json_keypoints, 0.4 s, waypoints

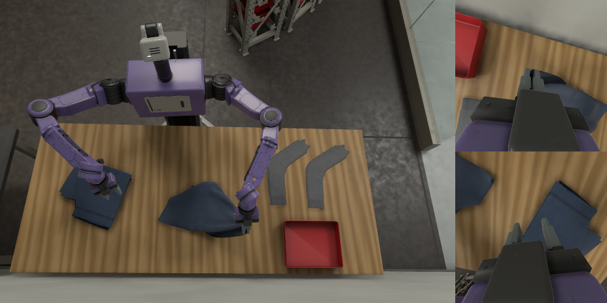R 516 -252 982, 24 9 -97, 35 -94 0, 44. L 704 311 977, 56 0 -83, 0 -100 0, 8. Base. Camera 792 180 2274, -32 6 -94, 7 100 4
{"right": {"points": [486.9, -263.3, 1098.2, 504.8, -222.0, 982.5, 527.1, -282.0, 982.2]}, "left": {"points": [636.7, 311.5, 1076.5, 703.9, 297.4, 977.2, 703.9, 325.4, 977.1]}, "base": [0.0, 0.0, 0.000]}

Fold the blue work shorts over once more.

{"right": {"points": [487.0, -263.3, 1098.3, 504.9, -222.0, 982.6, 527.2, -282.0, 982.3]}, "left": {"points": [638.7, 344.6, 1048.4, 707.9, 333.3, 950.3, 707.7, 357.7, 950.3]}}
